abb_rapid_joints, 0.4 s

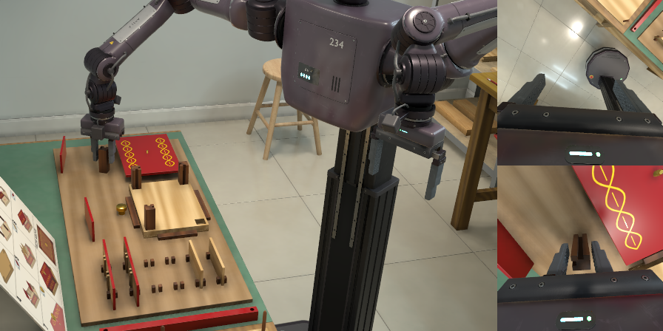R joints 78 91 -115 83 -53 5 52, 302 -595 56, 0 0 -100, -52 86 0, 35. L joints 6 136 6 122 -72 44 129, 361 362 425, 0 0 -100, 0 -100 0, 110. Torso joints 841. Base. Camera 1466 938 1103, -67 -57 -48, -67 74 6
T_ROB_R: MoveAbsJ [78.0,91.4,-115.3,82.5,-53.0,4.8,51.6], vmax, fine, tool0;
T_ROB_R: g_MoveTo 35.5;
T_ROB_L: MoveAbsJ [6.2,135.7,5.6,121.7,-71.7,44.3,128.9], vmax, fine, tool0;
T_ROB_L: g_MoveTo 110.0;
Set_torso [840.7];
Set_base [0.0,0.0,0.0];

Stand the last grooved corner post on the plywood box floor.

T_ROB_R: MoveAbsJ [77.4,90.7,-115.6,82.0,-52.1,5.2,51.8], vmax, fine, tool0;
T_ROB_R: g_MoveTo 0.5;
